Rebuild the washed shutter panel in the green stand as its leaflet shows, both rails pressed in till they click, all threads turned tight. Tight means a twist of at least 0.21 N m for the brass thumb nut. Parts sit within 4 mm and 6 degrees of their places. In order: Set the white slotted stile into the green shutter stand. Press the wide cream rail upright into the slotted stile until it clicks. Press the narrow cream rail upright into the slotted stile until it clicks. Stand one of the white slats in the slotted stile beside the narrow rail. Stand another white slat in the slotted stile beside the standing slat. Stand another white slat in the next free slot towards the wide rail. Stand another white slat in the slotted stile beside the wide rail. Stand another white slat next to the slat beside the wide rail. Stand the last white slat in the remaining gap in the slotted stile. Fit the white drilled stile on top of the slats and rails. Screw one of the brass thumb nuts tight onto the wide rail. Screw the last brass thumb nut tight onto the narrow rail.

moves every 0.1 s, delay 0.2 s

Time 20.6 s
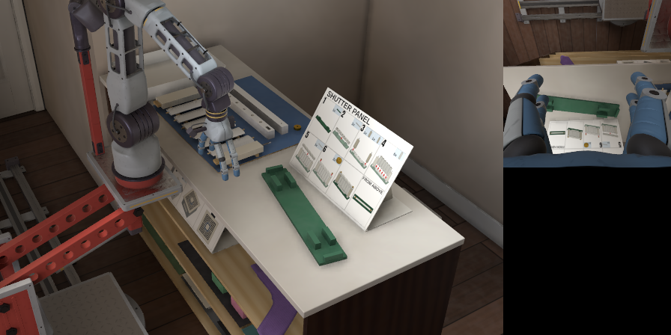C536 R477791652500600500450500586126t518426647i518574647m482574647r482426647e410688706

hold
R500498500
R499493500e498493499
R499485499e497485497
R498478499e495479495
R499473499e494478496
R499473500e493478496
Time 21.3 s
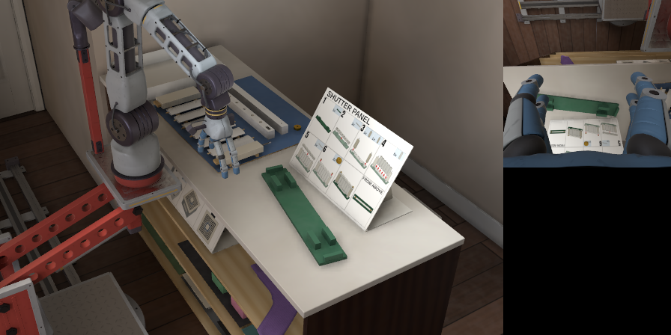C536 R476788652501600500450501586126t518426647i518574647m482574647r482426647e409686706

R500476500e494478495
R500479500e495478493
R500479499e495478493
R500479499e495478493
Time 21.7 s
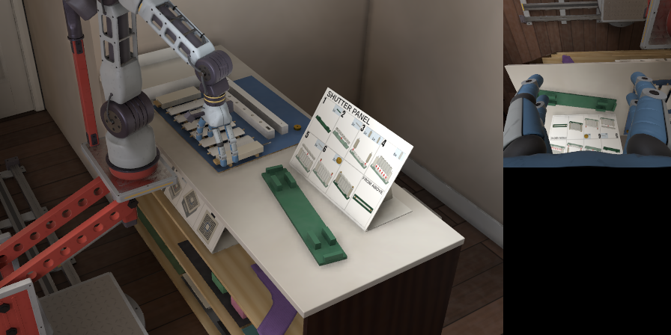C536 R476778652500600500449501586126t518426647i518574647m482574647r482426647e407677704

R500479500e495478492
R499479500e494478492
R500478500e494478492
R501478500e494478491
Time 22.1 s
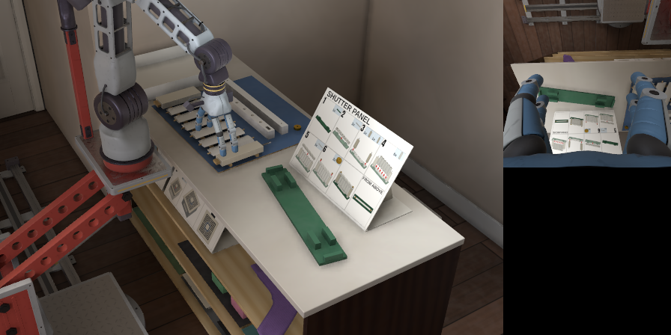C536 R476769651500600500450500586126t518426647i518574647m482574647r482426647e405668701

R502480501e496478490
R502486501e498480489
R502493501e500488493
R501498501
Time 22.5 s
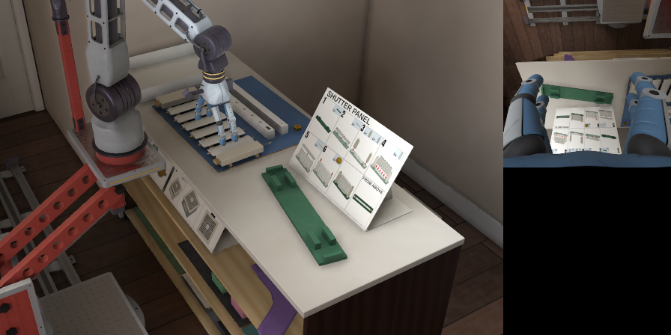C536 R476760651500600500450501586126t518426647i518574647m482574647r482426647e402659697

hold
hold
hold
R500500500
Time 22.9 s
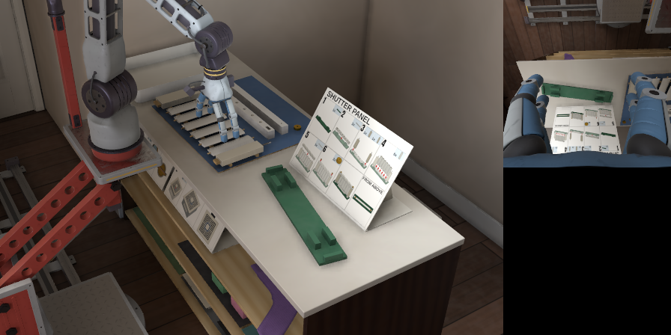C536 R477759652500600500450500586126t518426647i518574647m482574647r482426647e403656696

B500502504
B500508518
B500516536
B500523549
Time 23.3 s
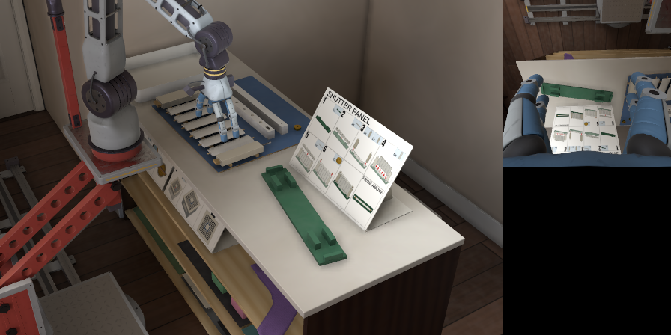C536 R477759653500600500449500586126t518426647i518574647m482574647r482426647e402656696

B501524550
B502518539
B501508520
hold
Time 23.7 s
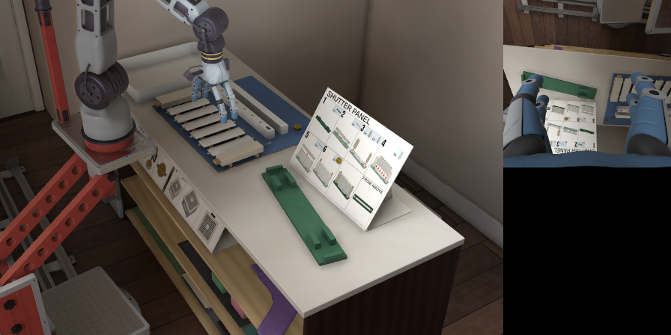C536 R473759678501600500438501579126t518426647i518574647m482574647r482426647e395656709

hold
hold
hold
hold
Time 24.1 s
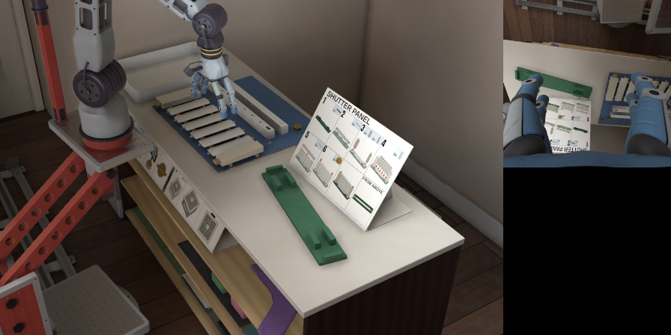C536 R473759681501600500437500578126t518426647i518574647m482574647r482426647e393656713

R500501502500501500500t500502500i500499500m500499500r500501500
R501503507500502500500t500505500i500495500m500495500r500505500
R502507518500506500500t500508500i500492500m500492500r500508500
R504512531500510500500t500510500i500490500m500490500r500510500
R506517545500515500500t500510500i500490500m500490500r500510500
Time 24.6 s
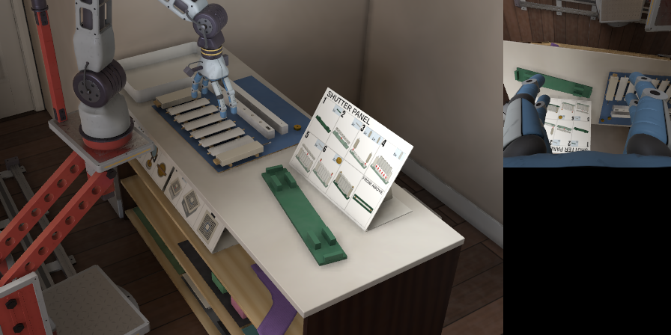C536 R473760683500600500439500579124t518430647i518570647m482570647r482430647e393656713

R507522556500519500500t500507500i500490500m500490500r500510500
R508524562500521500500t500505500i500489500m500489500r500511500
R508526565500522500500t500505500i500489500m500489500r500511500
R508526565501522500500t500506500i500489500m500489500r500511500
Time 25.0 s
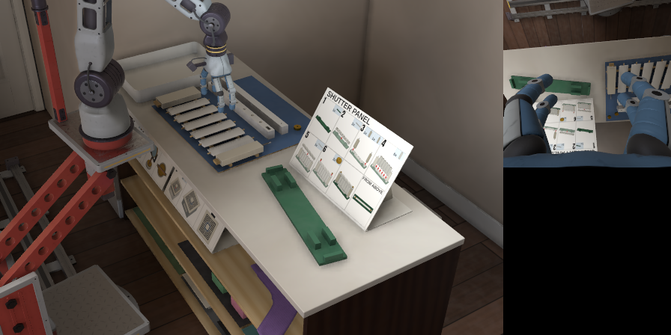C536 R476767702500600499457501590099t518442647i518557647m482557647r482443647e394656715

R508526565501522500500t500507500i500489500m500489500r500511500
R508525565501522499500t500508500i500489500m500489500r500511500
R509526566500522499500t500508500i500489500m500489500r500511500
R509527565501522500500t500509500i500489500m500489500r500511500
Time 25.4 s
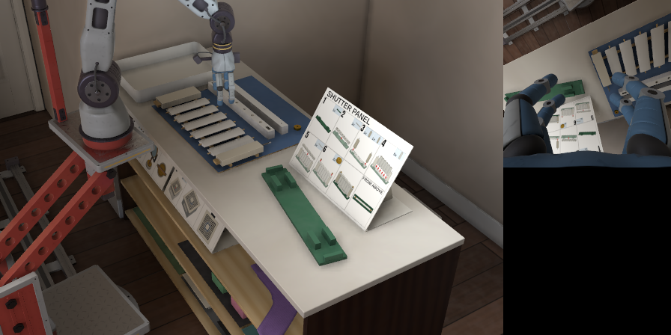C536 R479777728500600499487501599078t518449647i518544647m482544647r482456647e402657719

R509528565501522500500t500509500i500489500m500489500r500511500
R508529564501522500500t500509500i500495500m500495500r500505500
R509530564501522499500t500509500i500496500m500496500r500504500
R509532563501522499500
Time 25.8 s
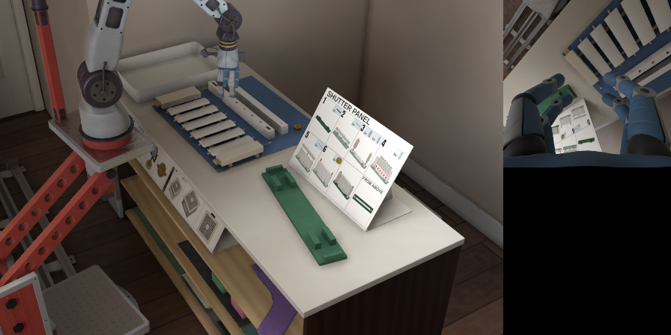C536 R482788754500600499517501599054t518461647i518531647m482531647r482469647e415661728

R508532563501521500500t500506499
R509532563501521500500i500495499m500495499r500505499
R509532562501521500500t500510498i500484496m500484496r500516496
R509533563501521499500t500502501i500500499m500500499r500500499
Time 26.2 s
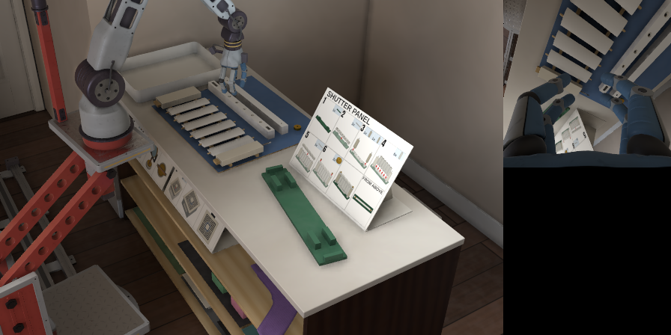C536 R485801779500600499545501589043t518469647i518529647m482529647r482471647e427669743

R509533563501521499500t500500501i500505501m500505501r500495501
R509533562501521499500t500497501
R509532558501520500500
R507533549501517500500
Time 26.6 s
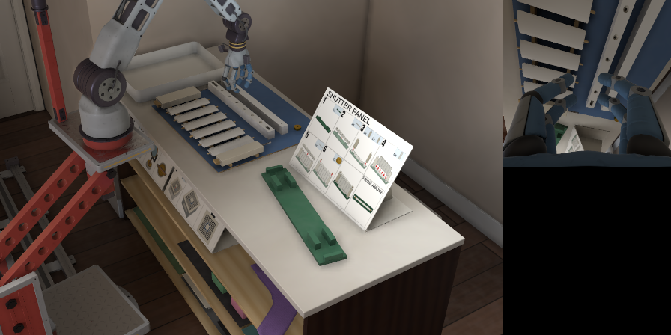C536 R488814805500600499569500572037t518473647i518526646m482526646r482474646e437681761

R505532538500513500500
R503529523500508499500
R502524512501504499500
R501516504
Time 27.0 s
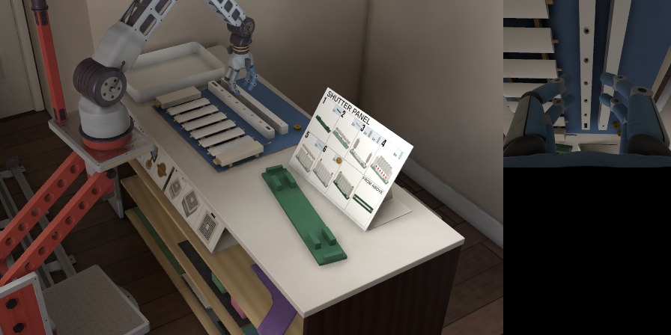C536 R491827823499600499583501555039t518472647i518528647m482528647r482472647e443696775

R501510501
hold
hold
hold
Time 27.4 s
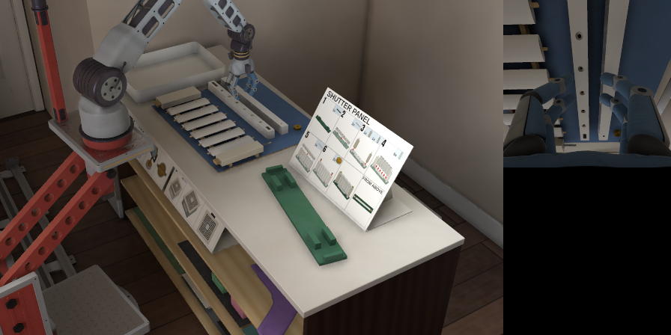C536 R491833825500600500584500554039t518472647i518528647m482528647r482472647e445701779

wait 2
R499504499
R497510499
R494520497500501500500
R493526497
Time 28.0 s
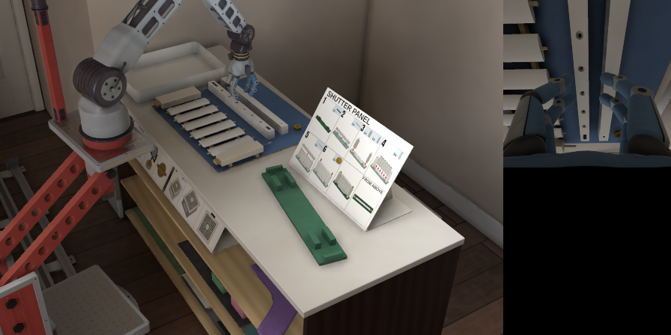C536 R491834825500600500584500554039t518472647i518528647m482528647r482472647e445701779

R494529497
R497527499
R500519500
R500511500
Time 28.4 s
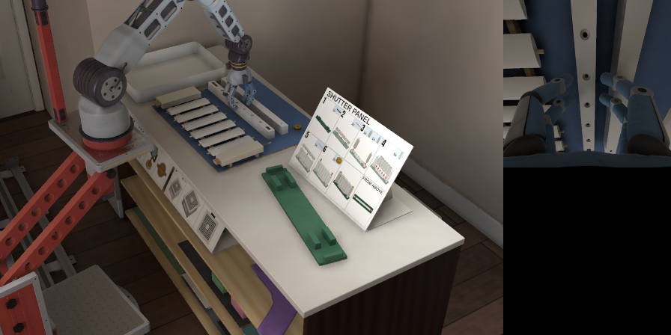C536 R489844824500600500585500553039t518472647i518528647m482528647r482472647e447706781

R500507500m500501500
Ri500502500
Rm500502500
hold
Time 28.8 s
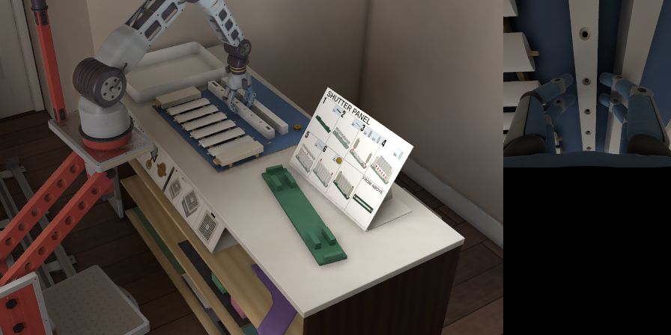C536 R489847824502600501585498553038t518472647i518526646m482526646r482472647e447708783

Ri500503501
Rt500504500i500498501m500498501r500504500
Rt500508500i500494501m500494501r500508500
Rt500506500i500496501m500491501r500506500
Rt500506500i500495500m500495500r500506500
Rt500502499i500497499m500498499r500502499
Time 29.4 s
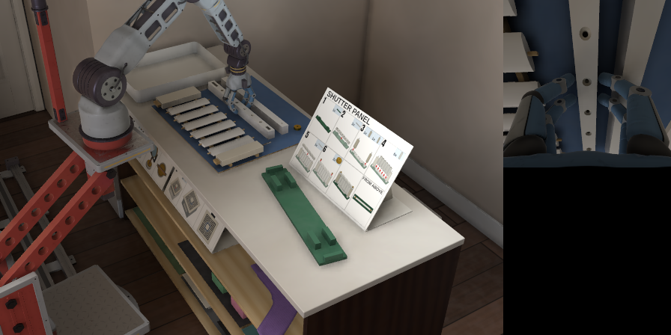C536 R488848824502600501585498553032t518476647i518524647m482524647r482475647e448709783

Rt500515494i500479491m500479491r500521491
Rt500528486i500462479m500461478r500538479
Rt500535479i500453468m500452467r500547468
R500498500
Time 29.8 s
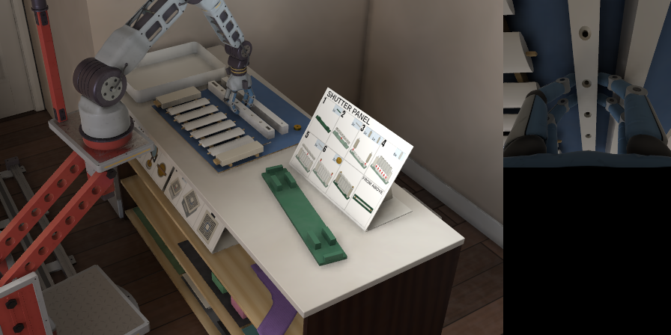C536 R489848824501600500585499553023t518480646i518520646m482520646r482480646e448710783

R500496500t500534480i500453468
R500490500
R500482499t500533481
R501471497500501500500
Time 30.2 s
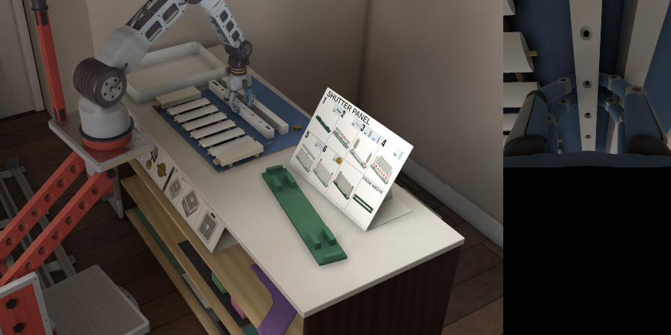C536 R489848824500600500585500553020t518482645i518519646m482519646r482482645e448710783

R503462493
R505457486500502499500
R507456476501503498500
R510457468502504497500
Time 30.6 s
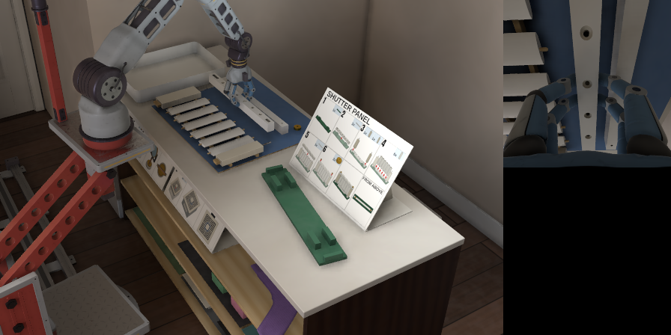C536 R489838822501600500585499552020t518482645i518519646m482519646r482482645e445702779

R512459462502505497500
R513464459501505497500
R514469456501505497500
R515477452501504497500
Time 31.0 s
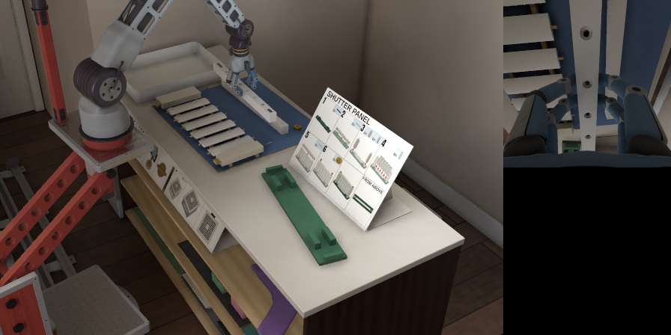C536 R493821811504600503588495548020t518482645i518519646m482519646r482482645e441688767

R516486449501503498500
R517494447500502499500
R518498445500502499500
R518499444
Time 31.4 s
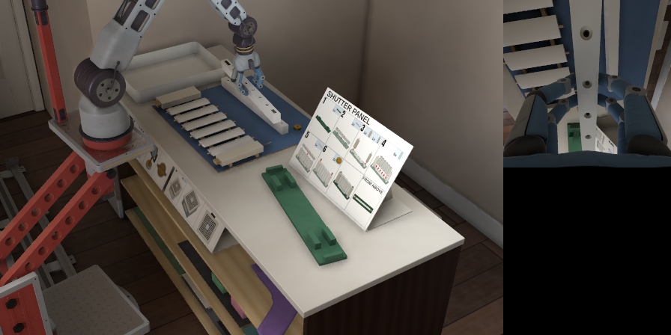C536 R499811792508600504590491543020t519482645i518519646m482519646r482482645e439679754

R519499444500501499500
R518499445500501499500
R518500444500502499500
R518500444500502499500
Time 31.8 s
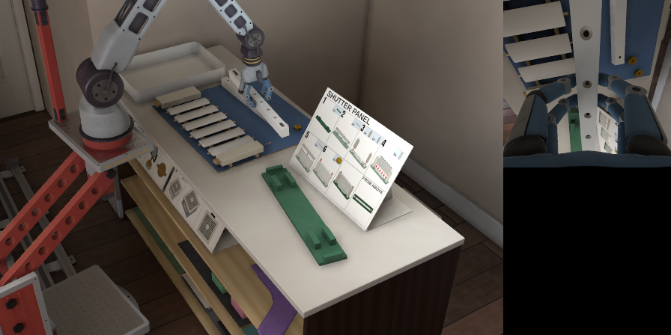C536 R506810769509599505591490541020t519482645i518519646m482519646r482482645e442677742

R518501444500502499500
R518501445
R518504445500501499500
R518507446500501499500
